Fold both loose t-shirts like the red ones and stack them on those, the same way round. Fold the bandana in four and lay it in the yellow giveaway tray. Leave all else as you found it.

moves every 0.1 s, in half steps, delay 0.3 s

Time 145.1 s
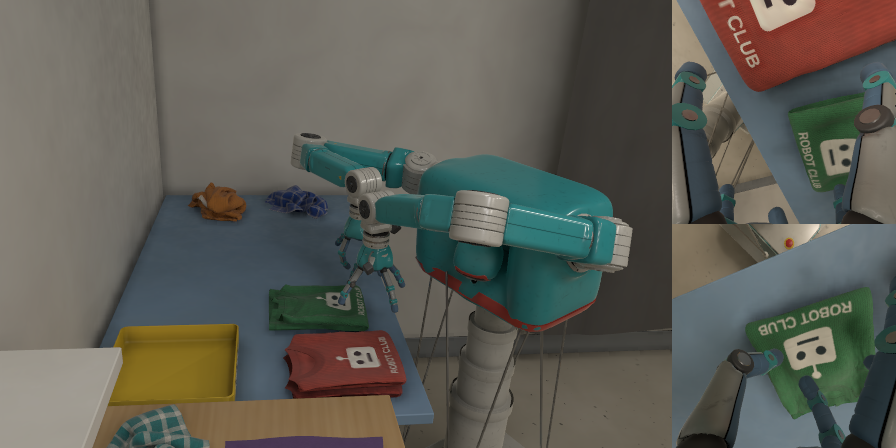C522 R524668593500600500414500449026t500490623i598500607m500530623r402500606e490615657 L531669555500600500414500449126t500584617i584500617m500416617r416500617e569598497

L502496499500498500500 B504497488
R502496499500498500500
hold
hold
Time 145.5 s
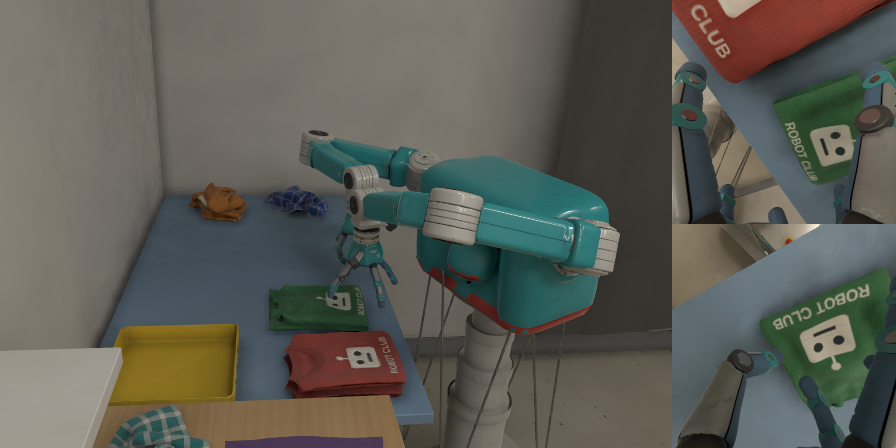C522 R523669599500600500410500457026t500490623i598500607m500530623r402500606e495615666 L526669561501600500410501457126t500584617i584500617m500416617r416500617e559598499

hold
Li488500506r489500492 B500500500
Li487500506r487500490
Li484500507
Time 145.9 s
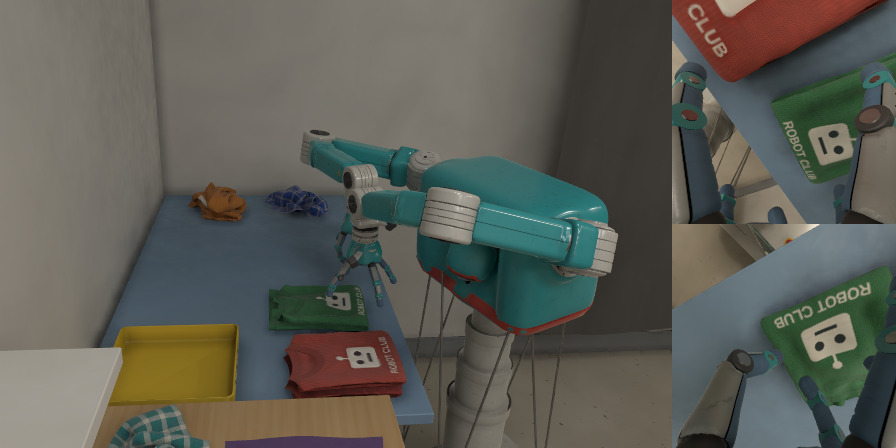C522 R522668599500600500410500457026t500490623i598500607m500530623r402500606e495615666 L526669561501600500410500457126t500584617i584500617m500416617r416500617e559597499

Li484500506r493500494
Li483500505r496500497
Li483500504
Li483500502
